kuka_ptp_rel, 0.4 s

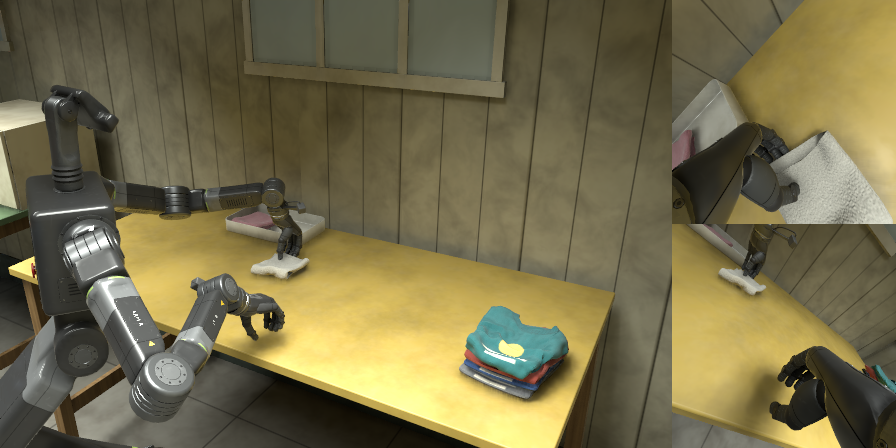R joints 19 63 -36 137 32 -58 38, 381 -193 47, 15 8 -98, 89 42 17, 30, tips 15 24 125, 21 69 126, 4 69 125, -12 70 121, -27 72 109. L joints 67 24 -55 63 45 -88 55, 611 211 26, -32 -16 -94, -83 -43 35, 44, tips 15 -17 124, 21 -76 125, 4 -76 125, -13 -77 121, -28 -78 109. Torso joints 266. Base. Camera -31 -1491 905, 40 83 -39, 90 -44 -2

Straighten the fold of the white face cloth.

R: GRIP(29.9)
L: PTP_REL {A1 -0.80, A2 0.73, A3 0.10, A4 2.72, A5 -0.09, A6 -1.02, A7 1.40}
L: GRIP(43.9)
